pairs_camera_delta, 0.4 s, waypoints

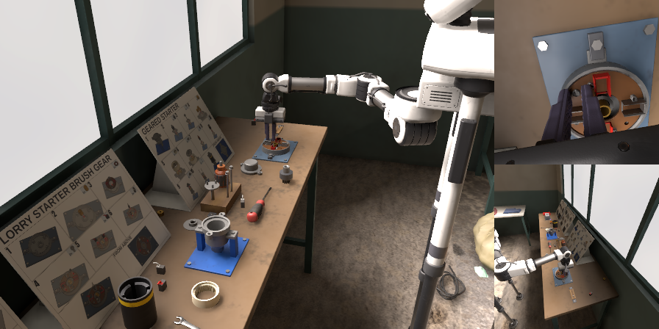R 94 -108 1810, 3 89 46, 97 8 -21, 13. Base. Camera 793, -3 -88 -47

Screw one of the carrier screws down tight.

position x=+1 y=+0 z=+0 rotation rx=-1.4 ry=-49.1 rz=-25.4
